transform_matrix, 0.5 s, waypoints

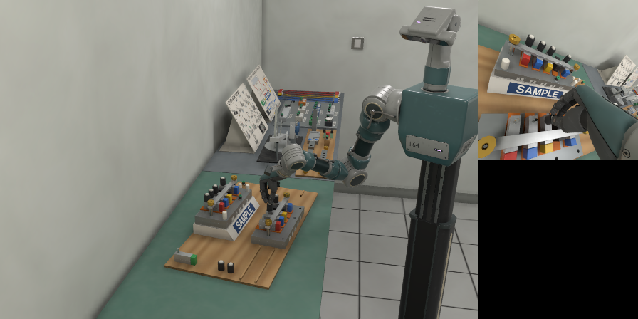R 273 -467 120, -1 0 -100, -14 -99 0, 0, tips 15 41 125, 24 55 126, 6 53 126, -10 40 66, -21 39 59. Base. Camera 1581 572 959, -69 -62 -38, -67 74 -1
matrix: 0.990 -0.143 -0.011 0.273 -0.143 -0.990 0.001 -0.467 -0.011 0.001 -1.000 0.120; gripper: 0.000; thumb: 0.015 0.041 0.125; index: 0.024 0.055 0.126; middle: 0.006 0.053 0.126; ring: -0.010 0.040 0.066; little: -0.021 0.039 0.059
base: 0.000 0.000 0.000

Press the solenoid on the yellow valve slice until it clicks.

matrix: 0.990 -0.143 -0.011 0.271 -0.143 -0.990 0.002 -0.467 -0.011 -0.001 -1.000 0.104; thumb: 0.017 0.064 0.116; index: 0.021 0.043 0.122; middle: 0.005 0.042 0.121; ring: -0.010 0.040 0.063; little: -0.020 0.039 0.056
